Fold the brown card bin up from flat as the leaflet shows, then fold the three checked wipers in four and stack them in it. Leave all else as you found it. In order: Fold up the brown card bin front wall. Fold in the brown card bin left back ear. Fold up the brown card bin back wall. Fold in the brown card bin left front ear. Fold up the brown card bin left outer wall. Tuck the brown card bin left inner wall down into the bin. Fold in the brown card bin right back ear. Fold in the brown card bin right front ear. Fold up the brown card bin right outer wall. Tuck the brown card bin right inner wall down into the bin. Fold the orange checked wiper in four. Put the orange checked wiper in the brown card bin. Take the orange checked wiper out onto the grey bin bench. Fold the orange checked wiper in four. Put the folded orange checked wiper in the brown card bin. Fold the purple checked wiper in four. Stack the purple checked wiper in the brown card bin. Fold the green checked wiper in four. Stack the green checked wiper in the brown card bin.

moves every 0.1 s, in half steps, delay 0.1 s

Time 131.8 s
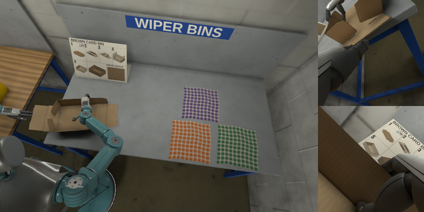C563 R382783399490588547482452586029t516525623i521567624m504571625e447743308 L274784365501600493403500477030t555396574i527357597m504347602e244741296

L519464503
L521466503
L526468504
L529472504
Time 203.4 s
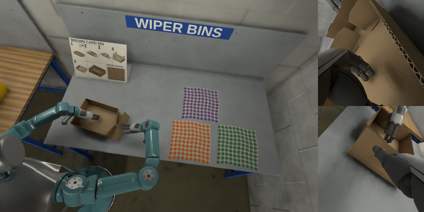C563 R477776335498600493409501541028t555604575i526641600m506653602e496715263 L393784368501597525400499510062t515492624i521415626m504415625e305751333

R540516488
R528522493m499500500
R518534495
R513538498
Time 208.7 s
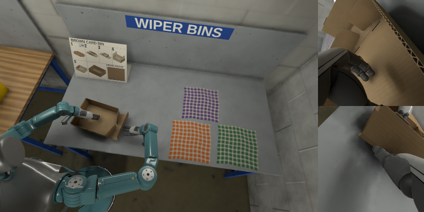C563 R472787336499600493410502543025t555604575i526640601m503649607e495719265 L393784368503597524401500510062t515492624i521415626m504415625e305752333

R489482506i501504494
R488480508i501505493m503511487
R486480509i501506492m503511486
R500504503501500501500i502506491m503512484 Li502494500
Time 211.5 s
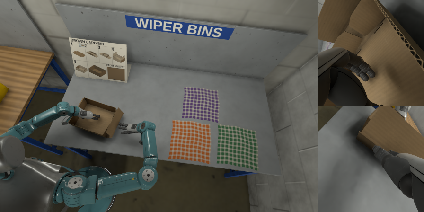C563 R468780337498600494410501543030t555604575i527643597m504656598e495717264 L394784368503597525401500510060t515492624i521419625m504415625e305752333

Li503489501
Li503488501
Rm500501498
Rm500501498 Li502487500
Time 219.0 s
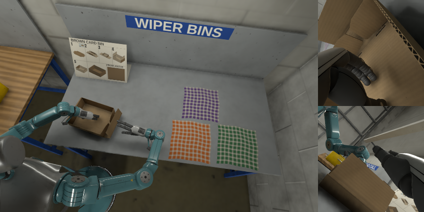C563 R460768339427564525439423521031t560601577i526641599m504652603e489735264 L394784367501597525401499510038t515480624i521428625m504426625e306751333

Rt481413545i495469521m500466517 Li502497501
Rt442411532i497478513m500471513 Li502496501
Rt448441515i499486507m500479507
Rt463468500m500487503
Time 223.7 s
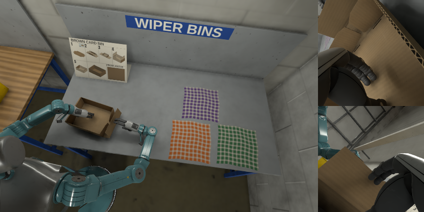C563 R446769349419551528452414517072t515503624i521591626m505590625e477749271 L384784371501597525401498510038t515480624i521427625m504426625e298751333

R475506510501500501500t500502500
R475504510t500505500i500498500
R474502511499500499500t500511500i500493500m500495500 Li501496501
R474500511497500494500t500514500i500492500m500494500
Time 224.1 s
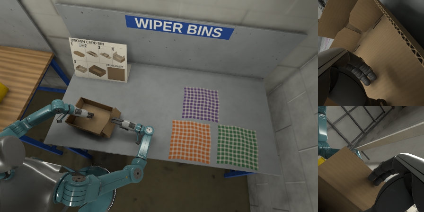C563 R440770351418551528452414517063t515510624i521588626m505588625e474751272 L384784371501597525401498510039t515480624i521427625m504426625e298751333

R474498511497500489500t501517498i500489499m500492499
R475496510495500485500t500494500i500500499m499499500
R475494510493500483500 Li500496502
R474492511495500485500t499489501i500502500m499500500
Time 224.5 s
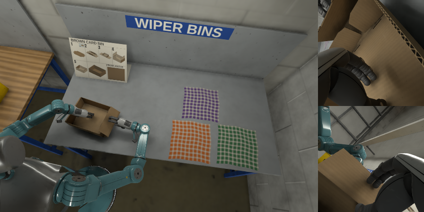C563 R435769353424560526444420519053t516515624i521583625m504583625e476750271 L384784371501597525401498510039t515480624i521427625m504426625e298751333

R474490511494500486500t499494500i500502500m500501500 Li500495502
R476488511494500486500t500498500m500501500 Li501495501
R476490511495500485500 Li501494501
R475492510495500485500m500502501 L496518502
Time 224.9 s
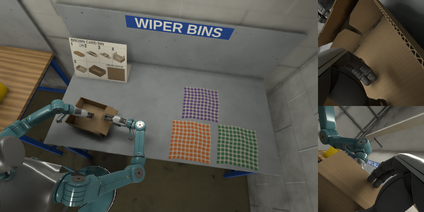C563 R429767355431569523435427523059t515509625i521584625m504584625e477748272 L384784371501597525401499510038t515480624i521427626m504426625e298751333

R474494511495500485500e512482508 Li501494500
R475496510493500483500
R479498508495500485500m501501500 Li501494500
R485498508497500489500 L496516502
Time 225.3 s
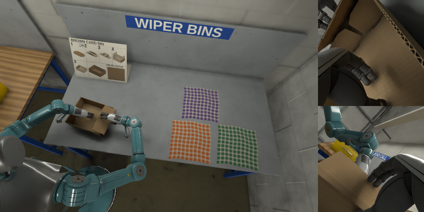C563 R424766357440577520427437525061t515509625i521584625m504585626e480744274 L384784371501597525401498510039t515480624i521426625m504426625e298751333

R490500505 Li501494501
Rt500501500m500499500
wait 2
Rm500499499
Rt500502499
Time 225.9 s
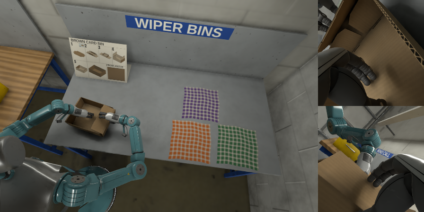C563 R423766357442579520425439526061t515508624i521584625m504585626e480744275 L384784371501597525401498510039t515480624i521426625m504426625e298751333

R499504501
Rt500502500m499499500
hold
R500502503
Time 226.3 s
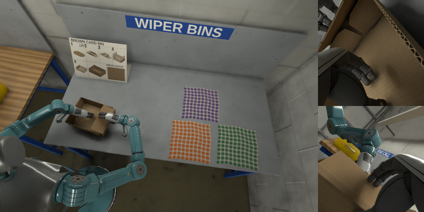C563 R423766357442579520425438526060t515509624i521584625m504584625e480744275 L384784371501597525401498510039t515480624i521426625m504426625e298751333

hold
Rt500503500i500499500m500499500
R497502503498500496500
R496504504495500490500t500501500i500498500m500497500 Li501495502
R494506503495500485500t500506500i500496500m500498500
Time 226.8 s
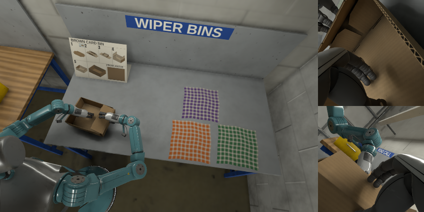C563 R423766357445581519423441526058t515510624i521584625m504584625e480743276 L384784371501597525401498510039t515480624i521426625m504426625e298751333

R493506505493500481500t500507500i500496500
R493506505492500479500t500508500i500496500m501498500
R493506505493500478500t500506500i500496500m501497500
R492508503493500478500t500506500i500496500m500496500 Li501494500
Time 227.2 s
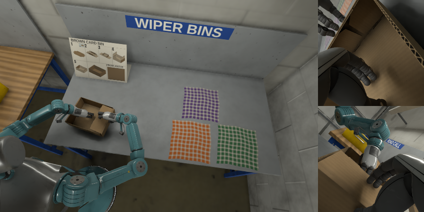C563 R422768358458590515415455529050t515516624i521579625m504582625e481740279 L384784371501597525401498510039t515480624i521426626m504426625e298751333

R492508503492500479500i500496500m500496500
R493508505492500479500t500505499i500496500m500496500
R493508505493500478500t501505499i500496500m500496500
R493510505492500479500t500506499i500496500m500496500
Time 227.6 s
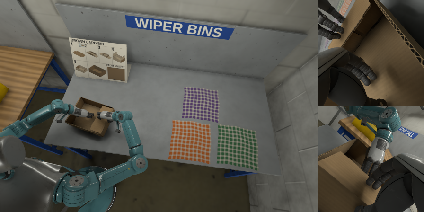C563 R421769358473596510409472531042t515519624i521576625m504578625e481736283 L384784371501597525401498510039t515480624i521426625m504426625e298751333

R493510505492500479500i500496500
R494512503490500478500t500503500i500498500
R494512503492500476500t500499500i500501500m500499500
R496514502493500478500t500497501i500502500
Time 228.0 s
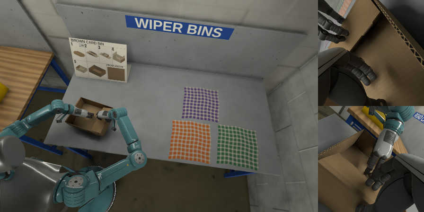C563 R420771358490599504406489532039t515521624i521573625m504576625e480733288 L384784371501597525401498510039t515480624i521426625m504426625e298751333

R497516500493500481500
R499516501493500483500
R500514503494500486500m500500501
R501510501
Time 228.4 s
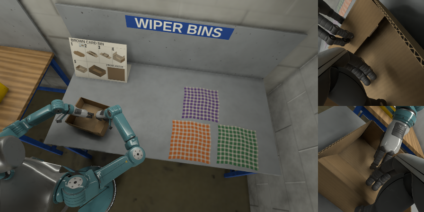C563 R420773358502600500406502533042t515518625i521575625m504576625e478732292 L384784371501597525401498510039t515480624i521425625m504426625e298751333

R503508500 Li500496501
hold
hold
Rt500501499i500499500
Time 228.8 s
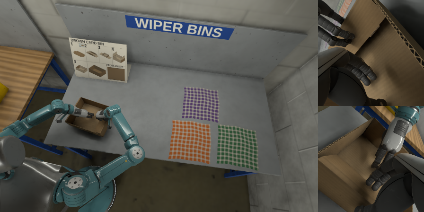C563 R420773358503600500406503533043t515518625i521575625m504576625e478732293 L384784371501597525401498510039t515480624i521426625m504426625e298751333

R501508501499500499500m500498500
R503510500497500497500t500502500m500499500
R503514500497500494500t500502500i500499500 Li501495501
R503516500495500493500t500506500i500497500m500498500
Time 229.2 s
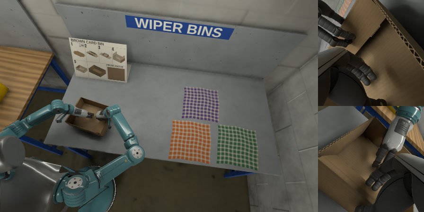C563 R420774358505600499406505533040t515520624i521574625m504575625e477732293 L384784371501597525401498510039t515480624i521426625m504426625e298751333

R503516500495500493500
R506516500495500493500
R506516500497500494500
R506516500i500499500
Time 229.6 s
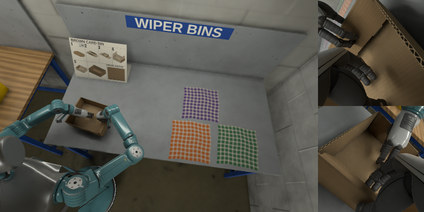C563 R421777358510599496406510533034t515524624i521572625m504574625e476732294 L384784371501597525401498510039t515480624i521426625m504426625e298751333

R507516498t500504499i500496499m500497499
R507516498 Li501496500
R506514500499500499500m500497500
R506510500t500502500
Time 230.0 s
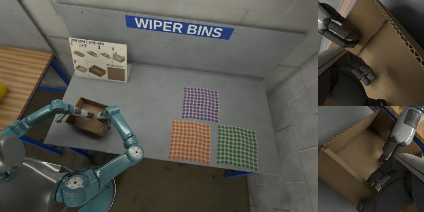C563 R422779358510599496406511533028t515527623i521570624m504571624e476733294 L384784371501597525401498510039t515480624i521426625m504426625e298751333

R506508500t500502500
Ri500498500m500499500 Li501496501
Rt500502500i500497500m500498500 L499518501
hold
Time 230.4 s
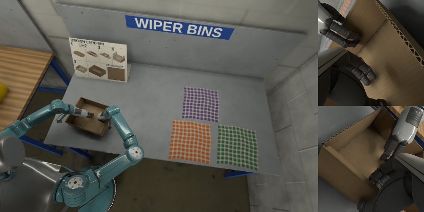C563 R422779358511599496406511533026t515528623i521569624m504570625e476733294 L384784371501597525401498510039t515480624i521426625m504426625e298751333

Rt500502500
Rt500503500i500497500m500498500 Li501496502
Rt500504499i500496500m500498500
R504504501500500503500t500505499i500495500m500497500
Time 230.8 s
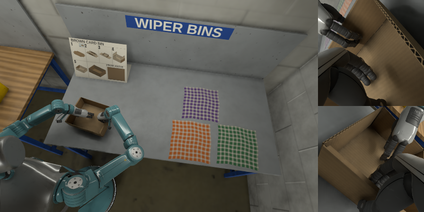C563 R422779357511599496406511533024t515530624i521568625m504569625e476733293 L384784371501597525401499510039t515480624i521427625m504426625e298751333

R506504500502500504500t501507498i500494499m500496499 L496518502
R506504500502500504500t501508498i500493499 Li501495501
R506504500502500504500t501509498i500492498m500495499
R507506498502500504500t501509498 L496518502i501495501
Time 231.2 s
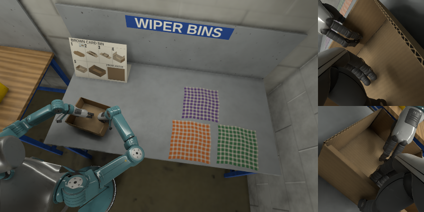C563 R422779357508600498406508533022t516531623i521567625m504568625e477733292 L384784371501597525401499510039t515480624i521427626m504426625e298751333

R507506498500500506500t501510498i499491498
R508506500t501510497i499490497m500494498
R508506500500498503500t501511497i499489497e505496494 L497518500i501495500
Rt501511497i500488497m500493498
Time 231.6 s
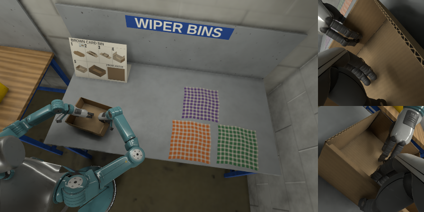C563 R423779357504600498405505532020t516532623i521567625m504568625e478733291 L384784371501597525401499510039t515480624i521426626m504426625e298751333

Rt501512496i500487496
hold
Rt501514495i499487496m501493497 L497516500i500496501
hold
Rt501515495i499486496m501492497
hold
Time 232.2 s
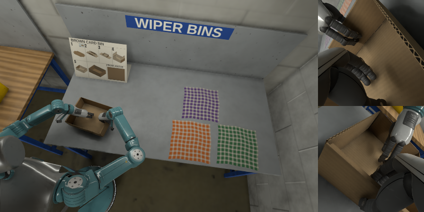C563 R423779357504600499405504532019t516533623i521567625m505567625e478733291 L384784371501597525401498510039t515480624i521426625m504426625e298751333

hold
R506506500502502504500t502518494i500483495m500491497 Li501496501
R506506500502502507500t502519493
R506504500503500508500t502520492i499482494
R506504500503500508500t502521492
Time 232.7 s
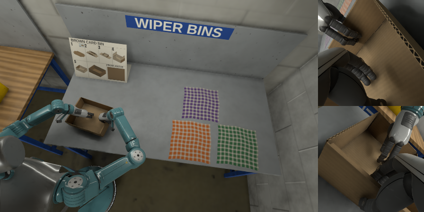C563 R423779357500600500406500533018t516533623i521566625m504567625e479734289 L384784371501597525401498510039t515480624i521426625m504426625e298751333

R506504500502500510500t502521492i499481493m500490496
R506504500502500510500
R506504500503500508500
R506504500503500508500 Li501496501
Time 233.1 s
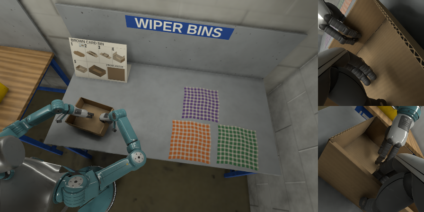C563 R423779357494600502406493533017t515534622i521566625m504567625e480735287 L384784371501597525401498510039t515480624i521426625m504426625e298751333

R504504501
hold
hold
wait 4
R503504500502500504500t503522491i499479492m501488495
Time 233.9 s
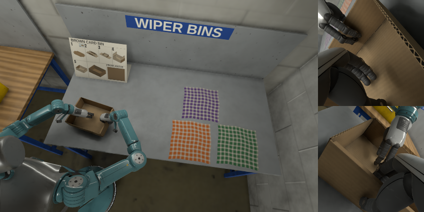C563 R423780357492600503406491533017t515535622i522566625m504567625e480735286 L384784371501597525401498510039t515480624i521426625m504426625e298751333

R504502501502500507500i499478492
R504502501503500508500
R503502500503500508500m500488495
R503500500503500508500
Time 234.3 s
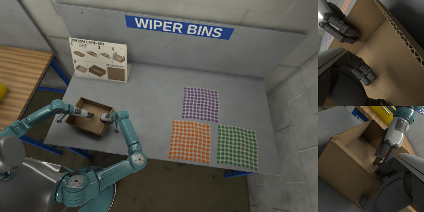C563 R424780357487599505407486533013t516536622i522564625m505565624e480736284 L384784371501597525401498510039t515480624i521426625m504426625e298751333

R501500501500498508500 Li501496501
R501500501502498507500t502522491i498479491m500489496
R500498500502500507500
R499498501
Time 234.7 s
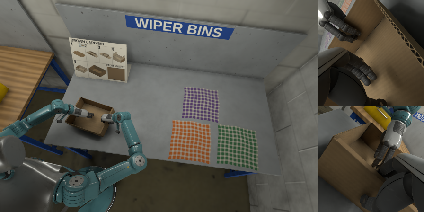C563 R424780357482598506407481532004t516539621i522558623m505559623e481737283 L384784371501597525401498510039t515480624i521427625m504426625e298751333

R497498503502500504500t503521492i498484493m500494498
hold
hold
hold
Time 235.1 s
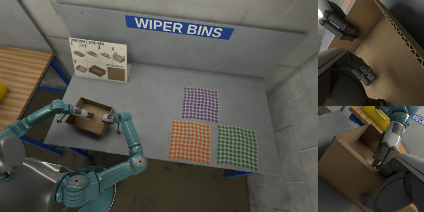C563 R424780357481598506407480532004t515539622i519558623m504559623e481737283 L384784371501597525401498510039t515480624i521426625m504426625e298751333

Rt503522490m500494497
hold
Li501495501
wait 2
R496498504498500496500
R496498504497500492500
R495500506498500490500
R496500504498500490500
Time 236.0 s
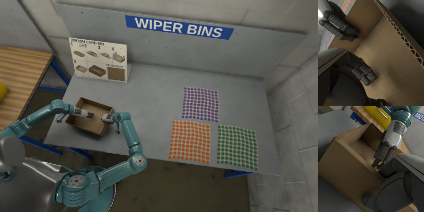C563 R424780357485599505407485532004t515539622i519558623m504559623e480736284 L384784371501597525401498510039t515480624i521426626m504426625e298751333

R496500504497500489500 Li501494500
R496500504495500490500
R496500504497500492500 L497518500
R496500504498500490500
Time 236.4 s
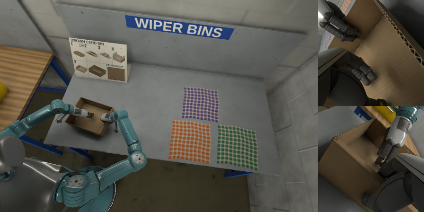C563 R424780357493600502406493532004t515539622i519558623m504558623e480735287 L384784371501597525401498510039t515480624i521426625m504426625e298751333

R496500504497500489500
R496502504497502489500
R496502504497502489500 Li501495502
R497502503497500489500
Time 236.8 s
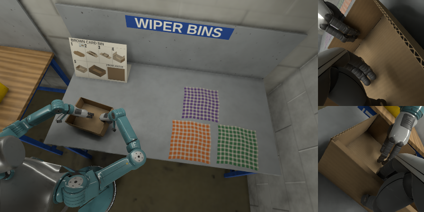C563 R424780357501600500406501533004t515539622i519557623m504558623e479734289 L384784371501597525401498510039t515480624i521426625m504426625e298751333

R497502503495500490500
R499502504497500489500
R499502504497500489500
R499502504497500489500
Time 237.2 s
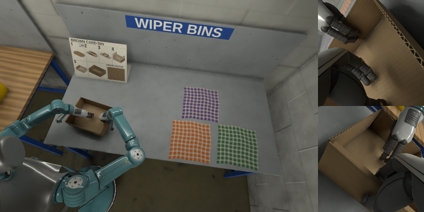C563 R424780357509600497406509533004t515539622i519557623m504558623e478733292 L384784371501597525401498510039t515480624i521426626m504426625e298751333

Ri501484493m500496499
R500502503
Li502494501
hold
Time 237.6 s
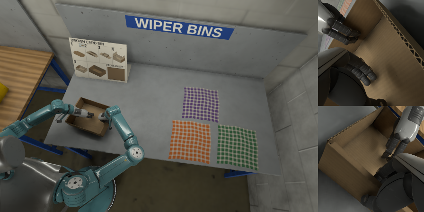C563 R424780357512599496406513533004t515538622i519557623m504558623e477732293 L384784371501597525401498510039t515480624i521426626m504426625e298751333

hold
R500506503
R501512501 L497518500
R501516501
R504522501
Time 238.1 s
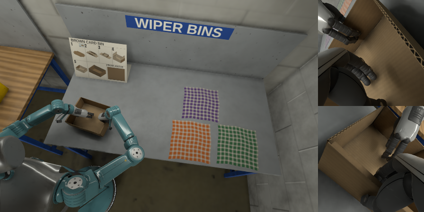C563 R424780357512599496406513533004t515538622i519557623m504558623e477732293 L384784371501597525400498510039t515480624i521426626m504426625e298751333

R504524501 Li501494500
R504526501t504525488i501486494m501495498
R504528501
R506528500 Li501495501
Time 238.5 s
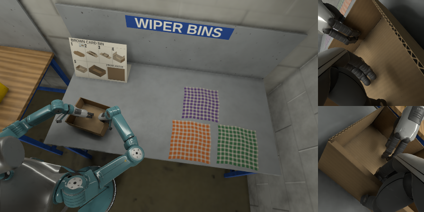C563 R424780357512599497406512533003t516538622i521556623m505557622e477733293 L384784371501597525400498510039t515480624i521425625m504426625e298751333

R504530498 L499518501
hold
Li501496501
hold
hold
R504530498
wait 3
Li501496502
hold
hold
Li502496501
